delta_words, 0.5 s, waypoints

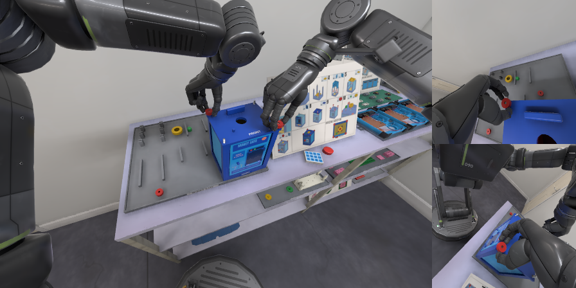R 160 248 308, 2 100 1, -89 2 -45, 26, tips 15 26 124, 24 67 125, 6 68 125, -10 40 66, -22 39 59. L -29 252 380, 2 100 0, 73 -1 -68, 26, tips 15 -26 124, 23 -68 125, 6 -67 125, -10 -40 66, -21 -39 60. Base. Head 12 38. Camera 471, -2 73 68, 100 3 0

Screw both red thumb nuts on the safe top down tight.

R away 1 cw 8 close 9t500504500i500495500m500496500r500500499l500500500 L near 1 cw 8 close 11t501493499i500504500m500505500r500500500l500500500 B500500500
